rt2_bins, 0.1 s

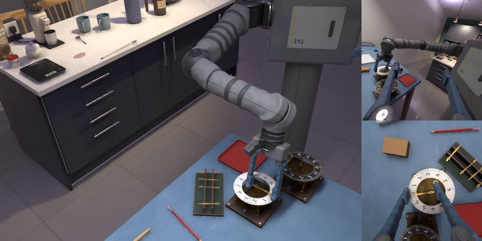R 648 -156 98, 26 -7 -96, -50 -86 -7, 69. L 328 123 357, 9 -99 -7, -99 -9 10, 124. Camera 1375 -214 896, -77 -19 -60, -20 98 -5

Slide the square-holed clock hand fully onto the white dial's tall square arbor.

0 128 128 128 128 128 128 86 128 128 128 128 128 128 0
